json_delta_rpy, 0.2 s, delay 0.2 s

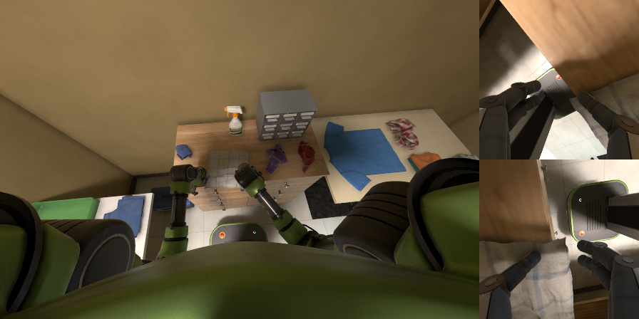R 377 -51 181, -8 1 -100, -100 4 8, 50, tips 0 -34 146, 12 33 146, -12 33 146. L 367 186 190, -15 14 -98, 71 -67 -21, 50, tips 0 34 146, 12 -33 147, -12 -33 147. Base. Camera 94 -5 1015, 46 -4 -89, -8 -100 0

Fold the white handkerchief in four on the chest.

{"right": {"grip": 0.43}, "left": {"position": {"x": 2.6, "y": -5.9, "z": 1.4}, "rotation": {"roll": 0.0, "pitch": 0.0, "yaw": 0.7}}}
